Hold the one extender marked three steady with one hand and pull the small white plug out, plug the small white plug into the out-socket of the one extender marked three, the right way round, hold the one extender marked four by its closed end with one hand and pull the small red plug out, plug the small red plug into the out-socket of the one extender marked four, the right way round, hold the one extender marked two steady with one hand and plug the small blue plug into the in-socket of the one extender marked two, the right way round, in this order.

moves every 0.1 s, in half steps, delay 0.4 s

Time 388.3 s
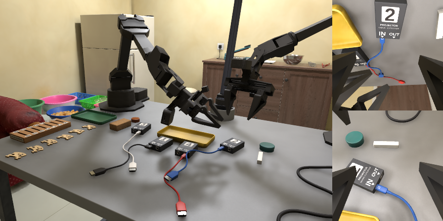C516 R543559426579556477470503405066 L557557442458583462564497423066

hold
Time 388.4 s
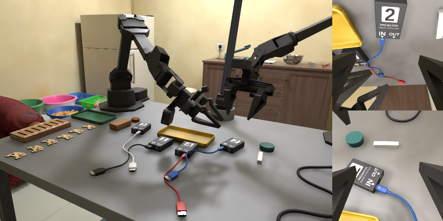C516 R543559426579556477470503405066 L557557442458583462564497423066

done
